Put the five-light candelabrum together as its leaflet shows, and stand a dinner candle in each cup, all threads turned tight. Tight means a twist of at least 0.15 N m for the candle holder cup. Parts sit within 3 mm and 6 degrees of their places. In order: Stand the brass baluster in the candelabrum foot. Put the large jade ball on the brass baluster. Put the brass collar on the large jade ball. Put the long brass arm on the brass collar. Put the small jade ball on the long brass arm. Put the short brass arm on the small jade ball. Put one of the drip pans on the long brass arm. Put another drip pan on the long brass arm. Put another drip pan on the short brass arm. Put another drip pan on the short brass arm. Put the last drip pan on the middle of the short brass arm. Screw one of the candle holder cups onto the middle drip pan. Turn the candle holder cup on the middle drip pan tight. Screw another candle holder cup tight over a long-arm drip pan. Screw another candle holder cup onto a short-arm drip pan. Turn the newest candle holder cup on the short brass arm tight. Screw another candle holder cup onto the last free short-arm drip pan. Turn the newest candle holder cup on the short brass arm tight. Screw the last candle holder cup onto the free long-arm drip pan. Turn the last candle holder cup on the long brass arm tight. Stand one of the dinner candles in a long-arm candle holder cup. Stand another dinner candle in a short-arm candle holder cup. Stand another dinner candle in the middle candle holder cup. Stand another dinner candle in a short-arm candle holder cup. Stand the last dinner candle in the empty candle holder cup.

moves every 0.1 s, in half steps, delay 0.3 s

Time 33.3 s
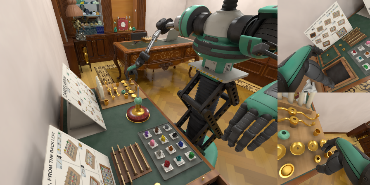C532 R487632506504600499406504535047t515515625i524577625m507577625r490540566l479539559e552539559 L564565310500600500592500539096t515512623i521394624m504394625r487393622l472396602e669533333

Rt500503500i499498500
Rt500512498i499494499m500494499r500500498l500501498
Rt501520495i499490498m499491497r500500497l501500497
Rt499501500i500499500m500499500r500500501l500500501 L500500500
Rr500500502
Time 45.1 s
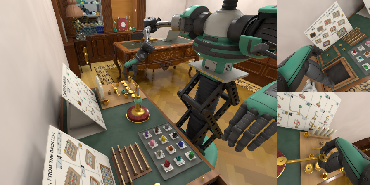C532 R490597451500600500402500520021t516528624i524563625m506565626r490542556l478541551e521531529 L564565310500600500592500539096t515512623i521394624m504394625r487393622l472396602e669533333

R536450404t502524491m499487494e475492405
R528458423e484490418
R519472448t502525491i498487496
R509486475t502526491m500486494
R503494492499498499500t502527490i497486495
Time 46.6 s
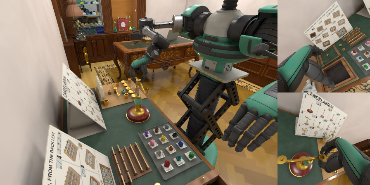C532 R499586414501600501402501520021t516528624i524563625m505565625r489543556l478542551e513530494 L564565310500600500592500539096t515512623i521394624m504394625r487393622l472396602e669533333

R501522501
hold
R500504500t501526491m501487494
hold
hold
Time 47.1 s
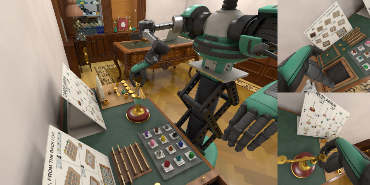C532 R499591413501600500402501520021t516528624i524563625m505565625r489543556l478542551e514533493 L564565310500600500592500539096t515512623i521394624m504394625r487393622l472396602e669533333

R501518501e500502497
R500540500e501512496
R500556500e503520494
R500554500t502525491i497488496
R500540500
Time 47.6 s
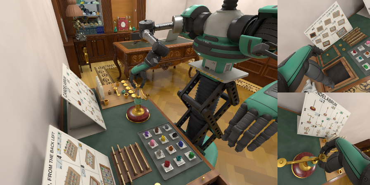C532 R499595414501600500402501520021t515528624i524563625m506565625r489543556l478542551e514534492 L564565310500600500592500539096t515512623i521394624m504394625r487393622l472396602e669533333

R500524500
R500510500
hold
hold
Rt502520494i498491497m500490496
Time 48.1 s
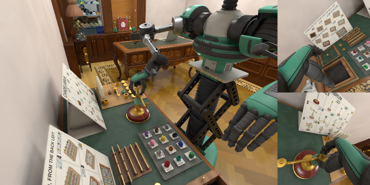C532 R499604413501600500402501520021t514528624i524563625m506565625r489543556l478542551e514538491 L564565310500600500592500539096t515512623i521394624m504394625r487393622l472396602e669533333

Rt501507498i499497499m500496499
R500498500t500499500i500501500m500501500
Rt500499500i500501500m500501500
R500496500t500499500i500502500m500502500
R500490503t500498500i500502500m500502500
R498472507500502500500t500495500i500506500m500505500r500499501l500499501
R493456518499506501500t500491500i500511500m500510500r501497503l500500503
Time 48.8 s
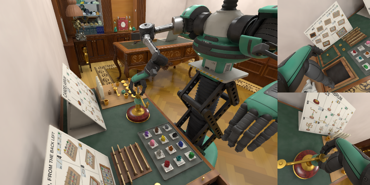C532 R499604413501600500402501520026t514525624i524565625m506567625r489543556l478542551e514538491 L564565310500600500592500539096t515512623i521394624m504394625r487393622l472396602e669533333

R479454548496514501500m500508500r500498506l500499503
R468466579496522501500t501496500r500499504l501498506e499480574
R460476597494526503500r500500503e504480585
R459482601494528503500r500501504l500500503e510484588
R457492603491530503500l501500502e517492587
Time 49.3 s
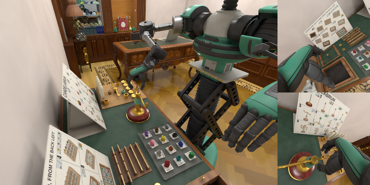C532 R495595422500600498404501528045t515517624i524576625m506577625r490540561l478540555e514534500 L564565310500600500592500539096t515512623i521394624m504394625r487393622l472396602e669533333

R456502601493534504500r500501503
R454514597493534504500r500500502
R455528594494534506500l500500501
R457542591494532506500
R459552587494530506500e523508544
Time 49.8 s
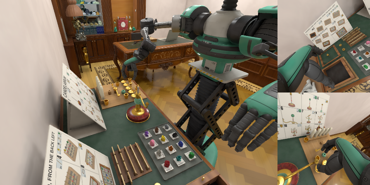C532 R484594448495600492415500553045t515517624i524577625m506577625r490541565l479539559e518533522 L564565310500600500592500539096t515512623i521394624m504394625r487393622l472396602e669533333

R463564577494528506500
R469578563496526504500
R481592544499516504500
R488592525
R494576511
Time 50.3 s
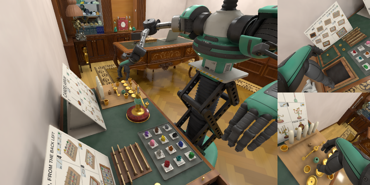C532 R474609468489599489432501573045t515517624i524577625m506577625r490541566l479539560e524536532 L564565310500600500592500539096t515512623i521394624m504394625r487393622l472396602e669533333

R499554504e496514487
R500526500
R501506499
hold
hold
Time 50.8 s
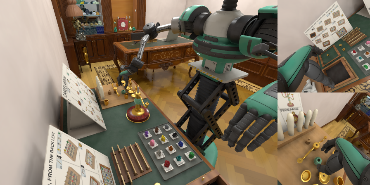C532 R472626472487599489434499575045t515517624i524577625m506577625r490541566l479539560e524542529 L564565310500600500592500539096t515512623i521394624m504394625r487393622l472396602e669533333

R501524501
R503548503
R503558503
R501548501
R500528500
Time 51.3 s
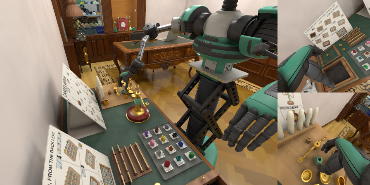C532 R472630472487599489434499575045t515517624i524577625m506577625r490541566l479539560e524544528 L564565310500600500592500539096t515512623i521394624m504394625r487393622l472396602e669533333

hold
R500500500
hold
Rt500503500i500497500m500497500
Rt500508500i500492500m500491500
Rt500512500i500488500m500488500
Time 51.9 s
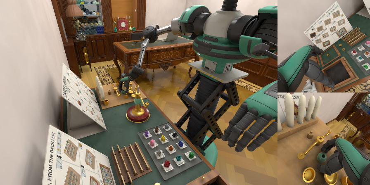C532 R472637472487599489434499575045t515517624i524577625m506577625r490541566l479539560e524547526 L564565310500600500592500539096t515512623i521394624m504394625r487393622l472396602e669533333

Rt500505500i500496500m500499499
Rt500510498i499495499m500495498r500500499l500500499
Rt502526491i498489496m499487494r500500497l501500497
Rt504536485i497481494m499481493
Rr500500497l501501497
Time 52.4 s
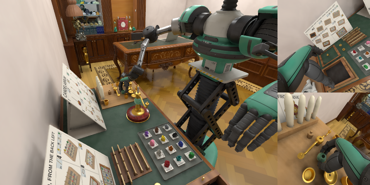C532 R472637473487599489434499575029t515525624i524569625m506569625r490541566l478539560e524547526 L564565310500600500592500539096t515512623i521394624m504394625r487393622l472396602e669533333

R501494499t504536484i497480493m500481492r500500497l501500497
R504472496t504536484i497479493m500480492l500500498
R511446492m500481492r500500497l500500498
R536430474t504534486i498481494m499482493l500500498e498474513
R560428456t504533486i498482494m499483493r500501497l500501498e493478498
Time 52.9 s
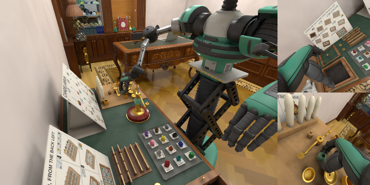C532 R473635472487599489434499575024t515528624i524567625m506567625r490540561l479539555e524546527 L564565310500600500592500539096t515512623i521394624m504394625r487393622l472396602e669533333

R573426443t503530488i498484495m499485494l500501498e489484486
R573426438t503527490i497486496m500486495r500501498e486490477
R570426432501498499500t503525491i497487496m500487495r500501498l500501499e481492466
R564426428t502524492m500488496l500501499e477492450
R557426423t502523493i498488497r499501499e476494440
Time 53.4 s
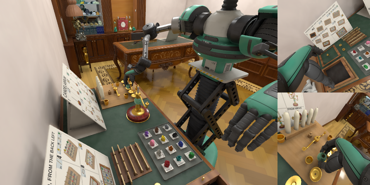C532 R487617461487599489434499575024t515527624i525567625m506567625r490541557l478541552e522542526 L564565310500600500592500539096t515512623i521394624m504394625r487393622l472396602e669533333

R548424417499498499500t502522493e476492429
R543426412r500501500e477492419
R537426409500498500500m499489496e479482409
R531428409t502524492i498488496m499488495e480456402
R527432413t503525491i498487496e485436404
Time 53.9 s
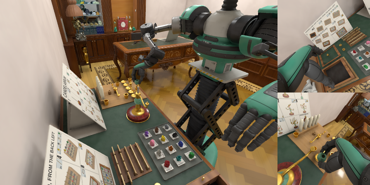C532 R500598441488599489433500574025t515527624i524567625m506567625r490542556l478542551e516540511 L564565310500600500592500539096t515512623i521394624m504394625r487393622l472396602e669533333

R520444428t503526491m500487495e493440423
R514462451t503527490i498486496e500458445
R505480476t503529489i497485495m500486494
R502494493
Rt503528490
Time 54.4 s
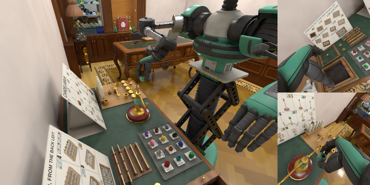C532 R507583422487599489432500574025t515527624i524567625m506567625r490543556l478542551e513528490 L564565310500600500592500539096t515512623i521394624m504394625r487393622l472396602e669533333

Rm500486495
R499500499
R485502487500498497500t503527490i498486496m500487495e500486492
R471504475499498496500e502474482
R465506470499500496500t502526491i498487496e503470475
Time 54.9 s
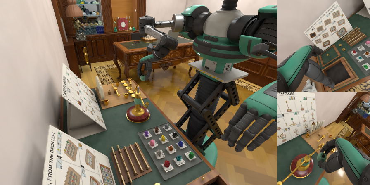C532 R507582421488599489432500574025t515527624i523567625m505567625r490543556l478542551e513527489 L564565310500600500592500539096t515512623i521394624m504394625r487393622l472396602e669533333

R468508473497500497500t502525491m500488495e503474480
R481514483e503484483
R490516493e502500490
R499518499t502525492
R500518500
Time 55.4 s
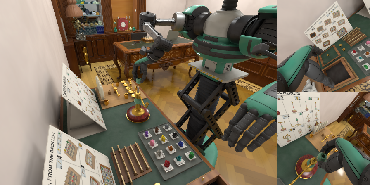C532 R500584414491599487432503573025t515527624i523567625m505567625r490543556l478542551e514521484 L564565310500600500592500539096t515512623i521394624m504394625r487393622l472396602e669533333

R501510501
hold
hold
hold
hold
